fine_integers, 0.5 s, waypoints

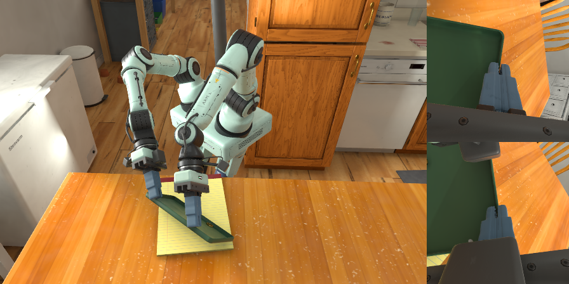R 481 340 137, 38 79 -48, 70 9 71, 2. L 462 482 137, 49 65 -57, 70 9 71, 2. Camera 758 881 773, -53 -59 -61, -74 67 0
48053,34008,13724,-13513,-22514,-15458,239,46186,48174,13699,15142,22813,14246,239

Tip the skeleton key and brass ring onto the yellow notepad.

47611,34030,14561,-11726,-23319,-17477,0,44769,48126,14651,12777,22329,15439,16
